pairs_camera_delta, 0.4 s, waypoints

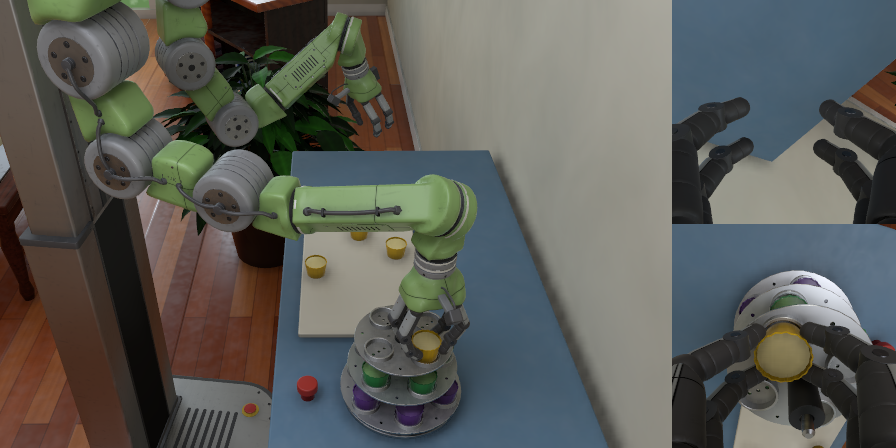R 140 183 1049, 0 81 58, -96 16 -22, 26, tips 18 -21 146, 18 20 146, -18 21 146, -18 -21 146. L 92 -248 1643, 29 66 69, -53 -49 69, 54, tips 19 35 146, 18 -35 147, -18 -34 146, -18 34 146. Base. Camera 919, 0 -82 -58

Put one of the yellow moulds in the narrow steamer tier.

R: position x=-1 y=+4 z=+4 rotation rx=+0.0 ry=+0.1 rz=+0.0 grip=-15 thumb thumb_x=+0 thumb_y=+8 thumb_z=-3 index index_x=+0 index_y=-11 index_z=-4 middle middle_x=+0 middle_y=-10 middle_z=-3 ring ring_x=+0 ring_y=+11 ring_z=-3 | L: position x=+0 y=+0 z=+0 rotation rx=-0.1 ry=+0.0 rz=+0.0 thumb thumb_x=+0 thumb_y=+0 thumb_z=+0 index index_x=+0 index_y=+1 index_z=+0 middle middle_x=+0 middle_y=+0 middle_z=+0 ring ring_x=+0 ring_y=+0 ring_z=+0 | base forward=+0 left=+0 turn_left=+0.0
